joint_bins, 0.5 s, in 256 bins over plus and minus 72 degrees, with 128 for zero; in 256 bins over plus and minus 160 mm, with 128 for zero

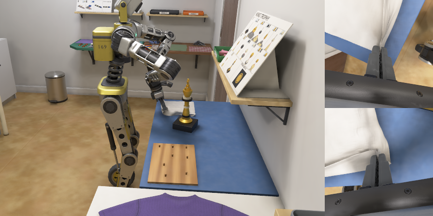R joints 72 34 -127 132 -156 77 116, 282 -124 47, 36 1 -93, 2 -100 0, 2. L joints 77 26 -131 129 -154 67 36, 273 77 40, 30 -14 -94, -95 -2 -30, 2. Torso joints 474. Base. Camera 204 -1715 751, 4 91 -41, 100 -3 2

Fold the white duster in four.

125 127 127 128 124 130 130 0 125 127 127 127 125 129 129 0 128 128 128 128
